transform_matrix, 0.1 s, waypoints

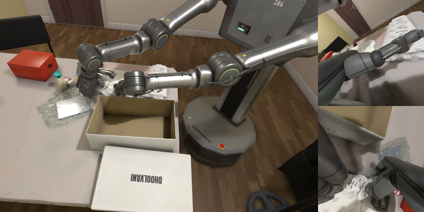R 784 -325 756, -52 -49 -70, 74 16 -66, 11, tips 17 35 148, 18 76 149, 8 52 88, -12 49 77, -25 45 69. L 698 -190 735, 3 -4 -100, 25 97 -3, 83, tips 146 -24 50, 25 -125 148, 5 -126 149, -15 -125 145, -32 -83 130. Camera 997 336 1367, -46 -49 -74, -78 62 7
right matrix: -0.433 0.737 -0.519 0.784 0.856 0.156 -0.493 -0.325 -0.282 -0.658 -0.698 0.756; gripper: 0.011; thumb: 0.017 0.035 0.148; index: 0.018 0.076 0.149; middle: 0.008 0.052 0.088; ring: -0.012 0.049 0.077; little: -0.025 0.045 0.069
left matrix: -0.967 0.253 0.025 0.698 0.252 0.967 -0.040 -0.190 -0.035 -0.032 -0.999 0.735; gripper: 0.083; thumb: 0.146 -0.024 0.050; index: 0.025 -0.125 0.148; middle: 0.005 -0.126 0.149; ring: -0.015 -0.125 0.145; little: -0.032 -0.083 0.130

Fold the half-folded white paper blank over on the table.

right matrix: -0.424 0.749 -0.509 0.785 0.863 0.164 -0.478 -0.324 -0.275 -0.643 -0.715 0.756; thumb: 0.018 0.035 0.148; ring: -0.012 0.048 0.077; little: -0.025 0.046 0.070
left matrix: -0.967 0.254 0.028 0.697 0.253 0.967 -0.043 -0.190 -0.038 -0.034 -0.999 0.734; index: 0.025 -0.124 0.148; middle: 0.005 -0.124 0.149; little: -0.030 -0.083 0.129
